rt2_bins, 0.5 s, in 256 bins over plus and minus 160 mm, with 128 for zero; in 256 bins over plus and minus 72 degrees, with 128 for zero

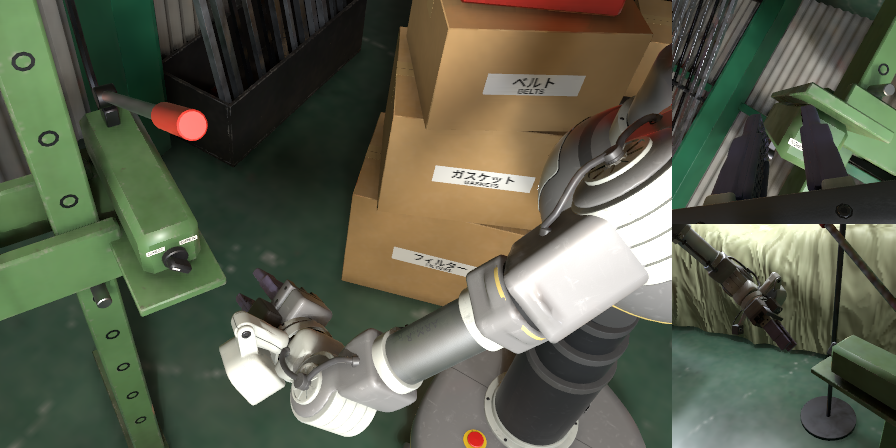R 387 421 879, 78 -47 -42, 13 77 -62, 28. Camera 82 814 1606, 30 -57 -76, -84 -54 7

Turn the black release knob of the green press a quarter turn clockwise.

0 145 154 131 112 107 134 179
